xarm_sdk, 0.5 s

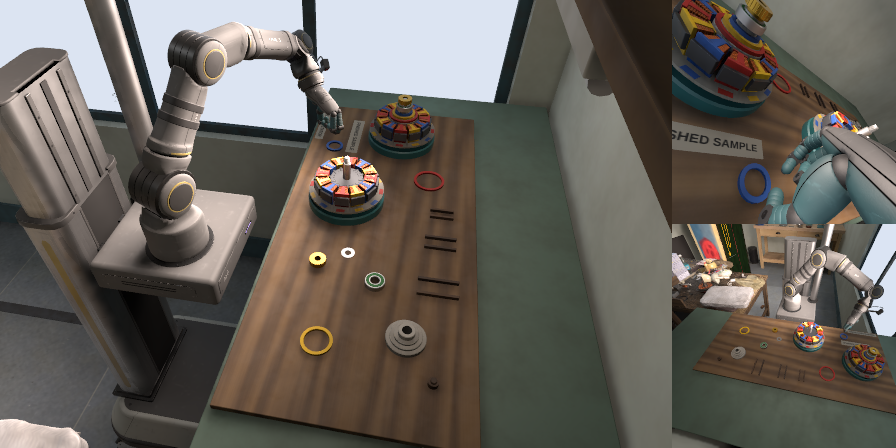R 333 351 56, 2 -1 -100, 75 -66 2, 10, tips 14 23 90, 15 54 92, 6 37 62. Base. Camera 545 -699 765, -13 71 -69, 98 18 0
arm.set_servo_cartesian([333.0, 351.0, 55.9, 178.9, -0.1, 49.0])
arm.set_gripper_position(107)
arm.move_thumb(14.5, 22.5, 90.2)
arm.move_index(14.9, 54.1, 91.6)
arm.move_middle(5.6, 36.5, 61.9)
base.move(0.0, 0.0, 0.0)

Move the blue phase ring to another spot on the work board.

arm.set_servo_cartesian([330.5, 357.7, 45.6, 179.7, -0.1, 51.2])
arm.set_gripper_position(81)
arm.move_thumb(14.5, 24.5, 90.4)
arm.move_index(14.2, 54.0, 91.2)
arm.move_middle(5.2, 36.5, 62.8)
base.move(0.0, -0.1, 0.0)
